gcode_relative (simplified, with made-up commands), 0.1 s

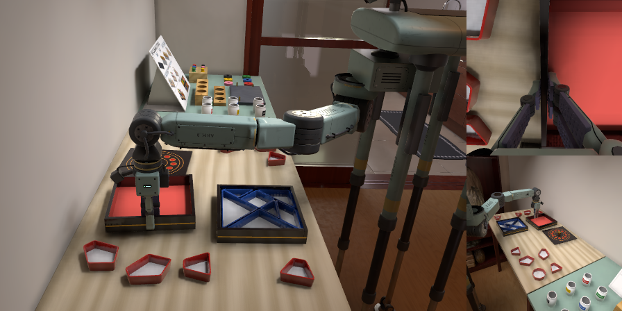R 807 323 34, 0 1 -100, 7 -100 -1, 9. Base. Camera 677 1177 621, -7 -90 -43, -100 6 4

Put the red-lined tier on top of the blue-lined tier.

G91 G1 X-0.3 Y0.7 Z9.7 A0.0 B0.0 C0.0 S0.1
